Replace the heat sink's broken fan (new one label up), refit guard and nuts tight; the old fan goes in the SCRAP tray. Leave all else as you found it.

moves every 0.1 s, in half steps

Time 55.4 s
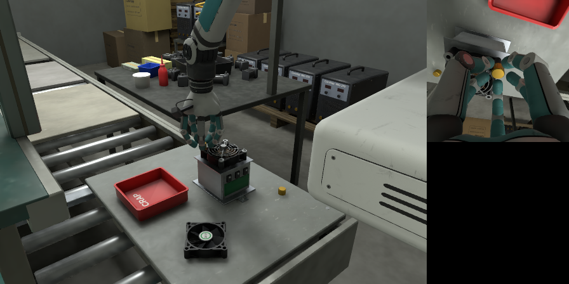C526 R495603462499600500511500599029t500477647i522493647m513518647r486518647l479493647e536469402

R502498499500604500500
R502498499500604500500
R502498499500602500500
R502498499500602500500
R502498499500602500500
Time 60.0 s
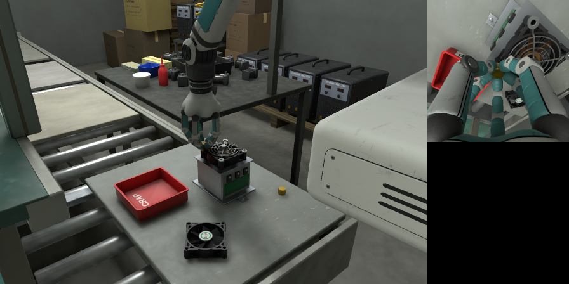C526 R495604463500600500533500406015t500484646i515495647m509513646r491512647l485495647e536469402

Ri488504493m495489494r509491493l513504492
hold
Rt500506497i491503495m497492496r507493495l510503494
R504496499500502500500t500502499i497501499m499497499r502497499l503501499
R504496499500506500500t500499500i501500500m500501500r499500500l499500500
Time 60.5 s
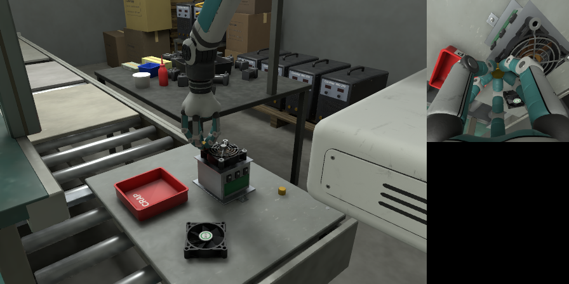C526 R495604462500600500534500406016t500483647i516495647m509513646r491512647l485495647e536469402

R504496499500512500500
R502498499500520500500m500501499r499501499
R502498499500540500500t500500499i501500499m501501499l500500499
R502498499500564500500t500497500i503499500m502503500r498502500l498499500
R502496499500584500500t500495500i505498500m503504501r496505500l494498500
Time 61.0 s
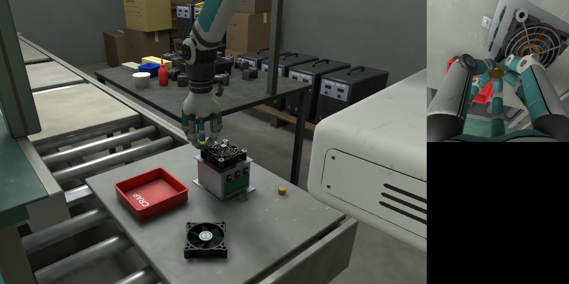C526 R495603462500600500503500400020t500481646i518494647m510515646r489514647l482495647e536469402

R502498499500598500500t500495500i504499500r497504500l495498500
R503498501500602500500t500498500l497499500
R502498499500602500500m501501500r500501500
R502498499500602500500
R502498499500602500500
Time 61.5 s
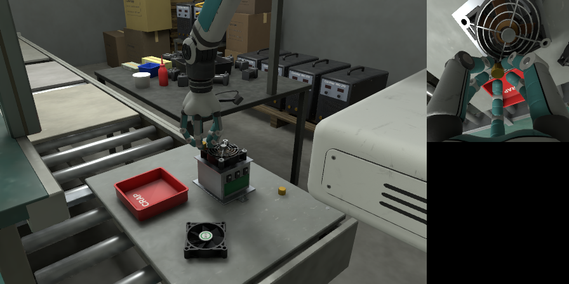C526 R495603463500600500421500439029t500477647i522493647m513518647r486518647l478493647e536469402

R502498499500604500500
R502498499500604500500
R502498499500602500500
R502498499500602500500
R502498499500602500500
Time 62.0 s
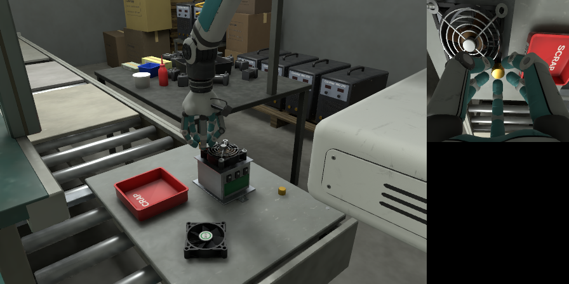C526 R495603463500600499405500531029t500477647i522493647m513518647r487518647l478493647e536469402

R502498499502602499500
R502498499502604499500
R501498497501604502500
R501498497501602502500
R502498499500602500500
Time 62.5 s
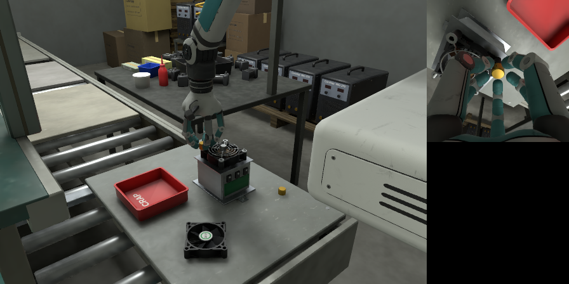C526 R495603463500600500472500596029t500477647i522493647m513518647r487518647l478493647e536469402

R502498499500602500500
R502498499500602500500
R502498499500604500500
R502498499500604500500
R502498499501602502500
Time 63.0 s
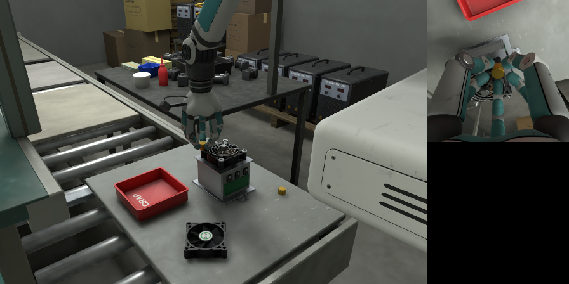C526 R495603463500600500564500577029t500477647i522493647m513518647r487518647l478493647e536469402

R502498499501602502500
R502498499500602500500
R502498499500602500500
R501498497500604500500
R504498499500596500500
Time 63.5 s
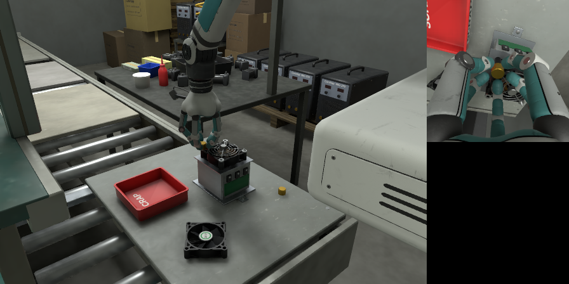C526 R495603463500600500600500490029t500477647i522493647m513518647r487518647l478493647e536469402

R502498499500560500500
hold
hold
hold
Rt500504500i497501500m498497500r502497500l504501500
R502500499500496500500t500505500i495501500m497496500r503496500l506502500
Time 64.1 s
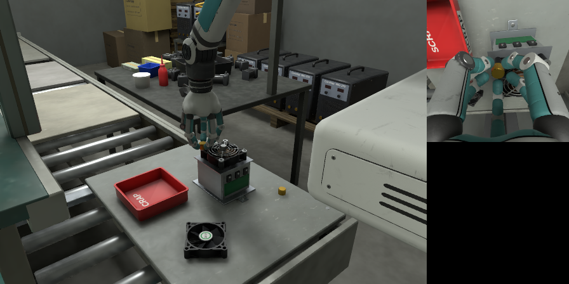C526 R495603463500600500594500465029t500477647i522493647m513518647r487518647l478493647e536469402

R502500499500492500500t500505500m497496500r503496500
R504498499500484500500t500505500i495502500m497495500r503496500l506502499
R502498499500462500500t500505500i495502500m497495500r503496500l506502499
R502498499500436500500t500501500i495502500m497495500r504495500l502500500
R502498499500416500500t500503498i496501497m498496497r503497497l505502497
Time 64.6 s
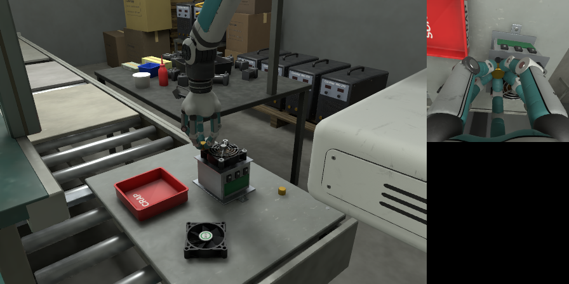C526 R495603463500600500600500494017t500483648i516495648m509514648r490513648l484494648e536469402

R502500499501404502500t500506496i492502495m495492494r506493494l509504494
R502500499501398502500t500510494i488503492m493489491r508490491l514506491
R502498499500396500500t500509495l513506492
R502496499500396500500m493489493
R502496499500396500500r507490494l512506493
